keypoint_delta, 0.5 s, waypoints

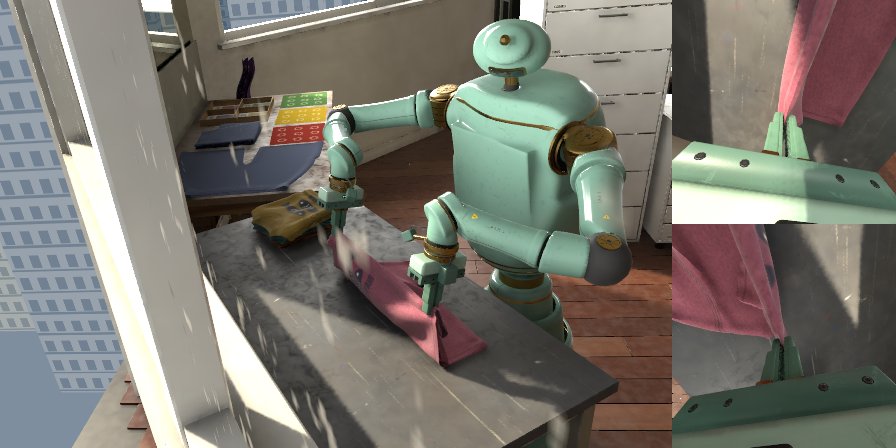R -57 737 1356, -17 98 -10, -86 -20 -47, 4. L 138 737 994, -17 98 -9, 87 19 46, 6. Base. Camera 1676, -4 47 88, 100 8 0

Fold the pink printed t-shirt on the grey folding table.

R504500502495498498503500502 L503499503505502501497500497 B503500500
